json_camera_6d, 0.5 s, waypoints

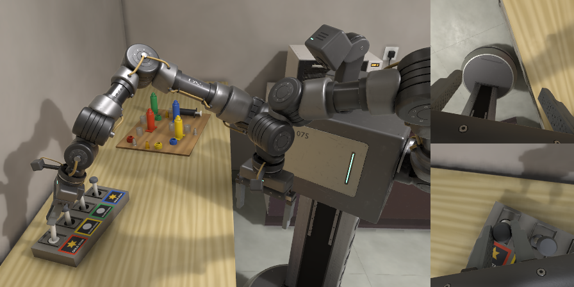R -441 198 913, -48 84 24, -37 -44 82, 25. L 111 161 792, -1 87 49, -81 -29 50, 110. Base. Camera 742, 1 -87 -49
{"right": {"position": [-0.441, 0.198, 0.913], "rotation": [-0.795, -0.306, -0.524, -0.368, -0.444, 0.817], "gripper": 0.025}, "left": {"position": [0.111, 0.161, 0.792], "rotation": [-0.580, 0.395, -0.712, -0.814, -0.294, 0.500], "gripper": 0.110}, "base": [0.000, 0.000, 0.000]}

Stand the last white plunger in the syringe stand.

{"right": {"position": [-0.451, 0.219, 0.918], "rotation": [-0.845, -0.198, -0.497, -0.366, -0.462, 0.807], "gripper": 0.042}, "left": {"position": [0.111, 0.161, 0.791], "rotation": [-0.580, 0.395, -0.712, -0.814, -0.294, 0.500], "gripper": 0.110}, "base": [0.000, 0.000, 0.000]}
